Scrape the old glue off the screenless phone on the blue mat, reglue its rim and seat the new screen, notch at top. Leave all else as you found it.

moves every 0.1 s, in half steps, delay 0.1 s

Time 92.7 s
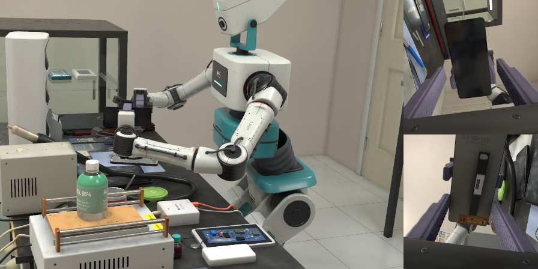C515 R460621721511500401500600500070e481632857 L451620716490500599500400500086e531628639

L499500524
L499500518
L498500514
hold
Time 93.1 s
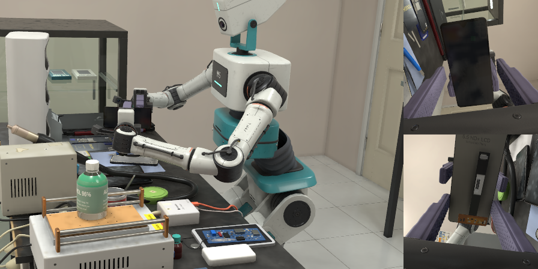C515 R460621721511500401500600500070e481632857 L450620721490501600500400500086e530629640

L500500502
L500500500500500500495
hold
hold
hold
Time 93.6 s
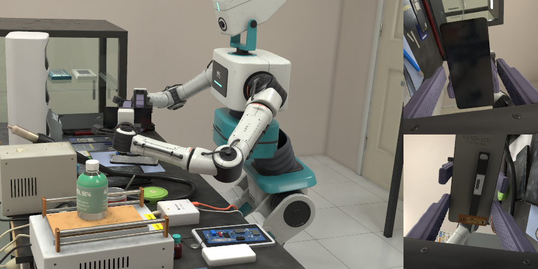C515 R460621721511500401500600500070e481632857 L450620721490501600500400500081e530629640

L500500500500500500495
hold
L500500500500500500495
hold
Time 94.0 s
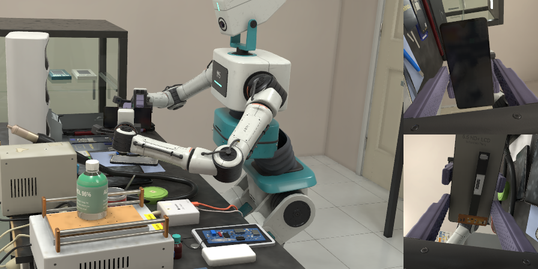C515 R460621721511500401500600500070e481632857 L450621721490501600499400501071e530629640

L500500500502500500495
hold
hold
hold
